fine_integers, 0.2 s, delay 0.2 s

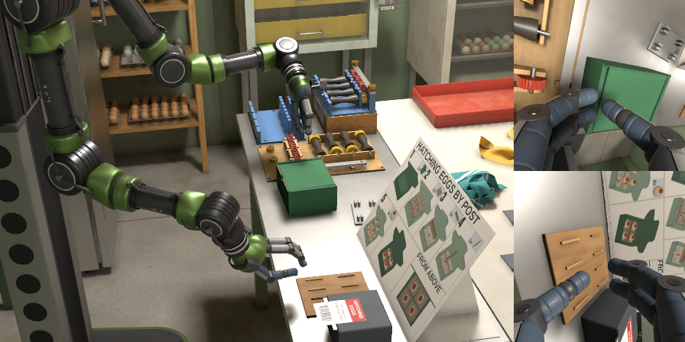R 562 -296 82, 85 23 -47, 48 4 88, 18, tips 0 -18 146, 12 17 147, -12 17 147. L 610 248 152, 14 -40 -91, 29 -86 42, 4, tips 0 11 146, 12 -10 147, -12 -9 147. Base. Camera 540 -1610 1051, -4 87 -48, 100 2 -4
56195,-29559,8210,14633,17536,11199,1782,0,-1802,14574,1152,1687,14653,-1152,1692,14660,61029,24758,15183,26728,4420,1058,356,0,1097,14550,1151,-996,14668,-1152,-942,14664,0,0,0

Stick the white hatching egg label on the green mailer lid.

56066,-41748,8147,13616,15863,11591,1830,0,-1855,14614,1151,1726,14699,-1151,1697,14705,61006,24754,15207,26735,4418,1057,407,0,1092,14513,1151,-1029,14664,-1152,-978,14678,2,1,-3
